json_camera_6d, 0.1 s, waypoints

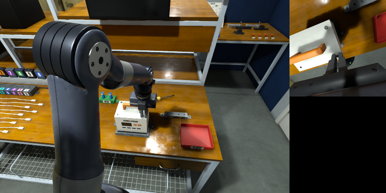R -4 85 731, 2 74 67, 99 10 -14, 8. Base. Camera 710, -3 -73 -68
{"arm": {"position": [-0.004, 0.085, 0.731], "rotation": [0.166, -0.663, 0.730, 0.986, 0.095, -0.138], "gripper": 0.008}, "base": [0.000, 0.000, 0.000]}

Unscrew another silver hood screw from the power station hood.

{"arm": {"position": [-0.003, 0.085, 0.731], "rotation": [0.157, -0.661, 0.734, 0.987, 0.089, -0.132], "gripper": 0.000}, "base": [0.001, 0.000, 0.000]}
